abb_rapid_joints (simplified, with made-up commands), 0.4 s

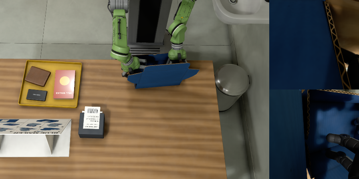R joints -1 -8 57 55 73 -135 -41, 497 -99 889, -6 37 -93, -14 92 37, 43, tips 18 -30 130, 18 30 131, -18 30 131, -18 -30 130. L joints -21 -33 38 94 4 -79 -35, 477 120 835, 60 8 -80, -15 99 -1, 5, tips 19 13 129, 18 -8 129, -18 -8 129, -18 13 130. Torso joints 743. Base. Camera 1250 -186 2399, -40 4 -92, 1 100 4
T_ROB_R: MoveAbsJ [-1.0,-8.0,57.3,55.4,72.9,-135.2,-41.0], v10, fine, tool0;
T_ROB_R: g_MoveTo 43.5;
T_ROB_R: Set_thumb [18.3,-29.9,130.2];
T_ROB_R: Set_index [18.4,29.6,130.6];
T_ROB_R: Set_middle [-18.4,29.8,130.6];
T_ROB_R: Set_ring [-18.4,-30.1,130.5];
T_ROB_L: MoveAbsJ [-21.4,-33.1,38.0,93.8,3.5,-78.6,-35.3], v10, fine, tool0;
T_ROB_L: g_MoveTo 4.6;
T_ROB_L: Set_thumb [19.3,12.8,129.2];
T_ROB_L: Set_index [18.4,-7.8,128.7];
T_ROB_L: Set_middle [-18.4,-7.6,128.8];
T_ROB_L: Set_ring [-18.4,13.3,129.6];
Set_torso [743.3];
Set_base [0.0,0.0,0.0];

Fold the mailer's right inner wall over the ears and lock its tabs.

T_ROB_R: MoveAbsJ [0.0,-8.6,59.3,55.0,74.8,-137.0,-40.4], v30, fine, tool0;
T_ROB_R: g_MoveTo 48.4;
T_ROB_R: Set_thumb [19.3,-32.2,134.1];
T_ROB_R: Set_index [18.4,35.1,135.1];
T_ROB_R: Set_middle [-18.4,35.3,135.1];
T_ROB_R: Set_ring [-18.4,-31.5,134.4];
T_ROB_L: MoveAbsJ [-21.9,-33.1,35.6,93.2,-0.3,-73.4,-35.0], v30, fine, tool0;
T_ROB_L: g_MoveTo 0.0;
T_ROB_L: Set_thumb [18.9,0.0,121.7];
T_ROB_L: Set_index [18.4,9.2,116.4];
T_ROB_L: Set_middle [-18.4,9.3,117.1];
T_ROB_L: Set_ring [-18.4,-6.4,116.8];
Set_torso [742.4];
Set_base [-0.1,0.0,0.0];
